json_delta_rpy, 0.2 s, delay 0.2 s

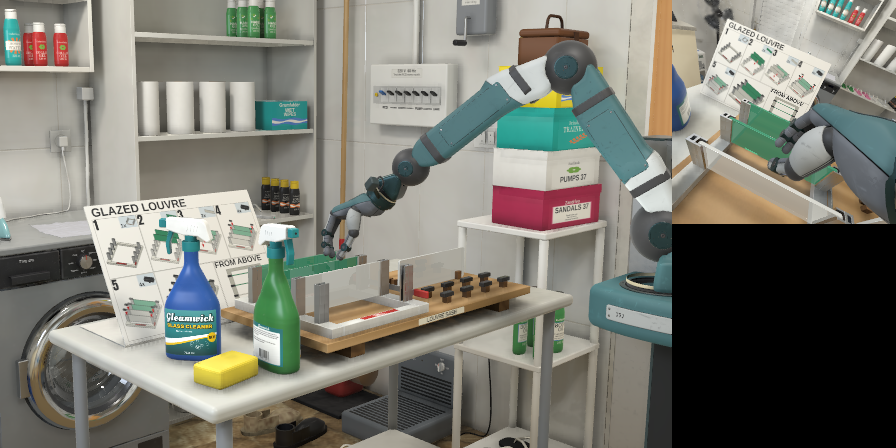R 334 -568 173, 37 -6 -93, -3 -100 6, 18, tips 15 30 124, 21 64 125, 5 63 125. Base. Camera 1530 642 520, -69 -70 -17, -71 70 1

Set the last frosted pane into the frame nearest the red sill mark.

{"arm": {"position": {"x": 0.4, "y": -0.4, "z": -0.1}, "grip": 0.20}}
